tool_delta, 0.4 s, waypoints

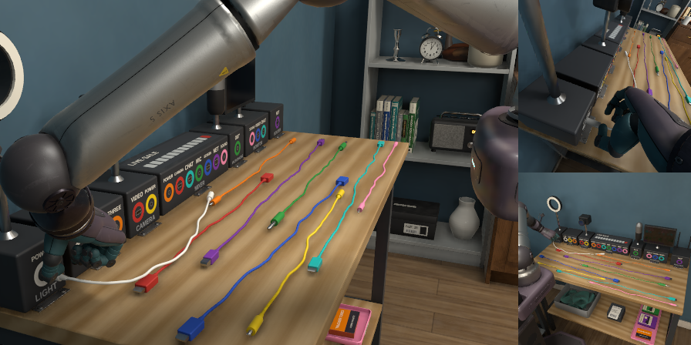R -254 352 633, -36 92 14, 38 0 93, 9, tips 18 30 106, 18 64 108, 6 43 74, -10 42 64, -21 38 58. Base. Camera 1196, 0 32 95, 100 0 0

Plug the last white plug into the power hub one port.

R451591451500496500500t500499500i500500500m500500501r500499501l500500500 B500500500
